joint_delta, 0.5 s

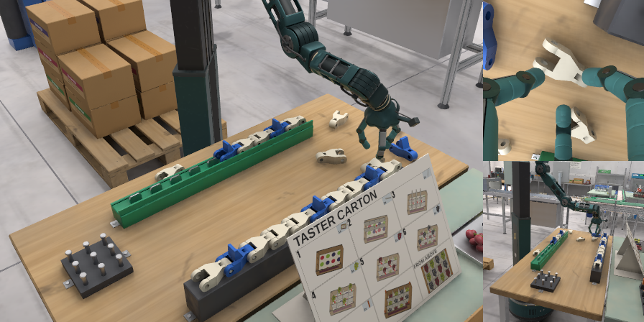R joints 48 37 52 42 -83 98, 479 -324 81, 3 3 -100, -85 -53 -4, 46, tips 0 -31 152, 27 16 152, -27 16 152. Torso joints 811. Base. Camera 262 -1548 921, -12 80 -59, 99 13 -4

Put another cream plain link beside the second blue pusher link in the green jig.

R499503458501536475501t500500500i500500500m500500500 B500500500
